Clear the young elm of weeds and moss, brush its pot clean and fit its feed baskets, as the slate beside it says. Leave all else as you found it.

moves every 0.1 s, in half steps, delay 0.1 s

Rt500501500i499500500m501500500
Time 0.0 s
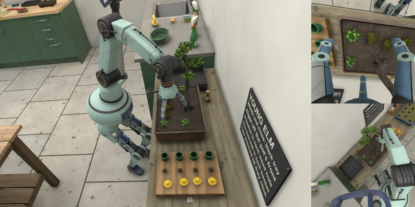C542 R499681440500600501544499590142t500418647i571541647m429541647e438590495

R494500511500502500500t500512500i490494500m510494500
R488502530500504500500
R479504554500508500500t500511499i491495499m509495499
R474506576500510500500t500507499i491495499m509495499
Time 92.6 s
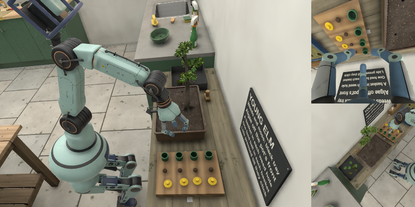C542 R506672395526596492571487569045t500470647i526515646m474515646e409587424

B494466537
B494468535
B494470532
B495472531
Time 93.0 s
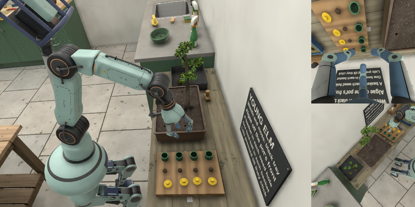C542 R509672393527596494563487577045t500470647i526515646m474515646e411587412

B495473529
B495475527
B496478524
B497480522
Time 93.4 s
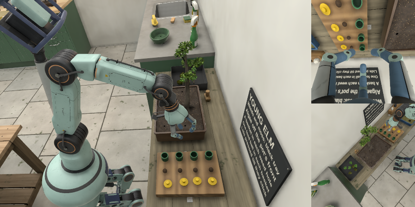C542 R512672392527596497556487582045t500470647i526515646m474515646e412587403

B497482520
B497485517
B497488513
B498490510
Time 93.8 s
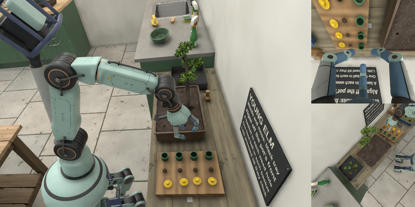C542 R514672392527596498552487585045t500470647i526515646m474515646e414587397

B499493507
B499496505
hold
hold
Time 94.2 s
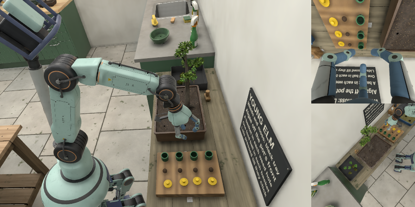C542 R515672392527596499550487585045t500470647i526515646m474515646e415587395

hold
hold
hold
hold
R516518497
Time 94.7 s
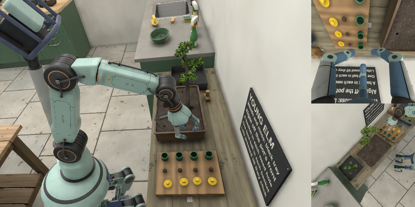C542 R515672392527596499550487585045t500470647i526515646m474515646e415587395

R532536494497502499500
R553558491
R566570489497502499500
R571578487495502498500
